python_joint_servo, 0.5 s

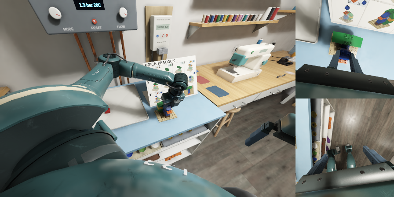R joints 99 41 -86 114 -80 96 -106, 394 -135 1009, 0 0 -100, 0 -100 0, 110. L joints 86 47 -98 106 -108 87 121, 469 243 872, 13 21 -97, 87 -50 1, 30. Torso joints 365. Base. Head 43 42. Camera 90 57 1300, 54 51 -67, 68 -73 0
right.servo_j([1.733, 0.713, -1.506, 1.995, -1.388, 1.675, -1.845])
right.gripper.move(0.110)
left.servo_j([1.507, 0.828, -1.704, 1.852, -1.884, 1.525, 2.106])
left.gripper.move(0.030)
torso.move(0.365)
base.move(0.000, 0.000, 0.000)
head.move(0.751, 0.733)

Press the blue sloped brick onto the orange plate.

right.servo_j([1.734, 0.711, -1.506, 1.992, -1.387, 1.676, -1.847])
left.servo_j([1.498, 0.826, -1.705, 1.845, -1.887, 1.519, 2.101])
left.gripper.move(0.001)
head.move(0.748, 0.733)
